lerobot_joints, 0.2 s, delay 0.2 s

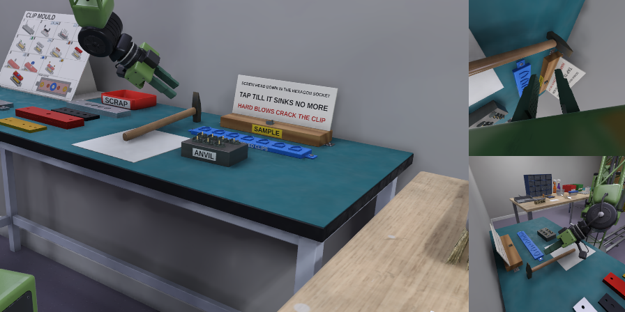R joints -11 44 100 -85 44 -6, 984 15 100, 50 -61 -62, 84 15 53, 29. Torso joints 555. Camera -248 -463 338, 93 23 -30, 26 -97 5
{"j1.pos": -11.4, "j2.pos": 44.4, "j3.pos": 100.0, "j4.pos": -84.9, "j5.pos": 44.4, "j6.pos": -5.5, "grip.pos": 28, "t1.pos": 554.8}

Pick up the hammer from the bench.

{"j1.pos": -10.2, "j2.pos": 42.4, "j3.pos": 109.1, "j4.pos": -106.0, "j5.pos": 37.2, "j6.pos": -12.6, "grip.pos": 28, "t1.pos": 554.7}
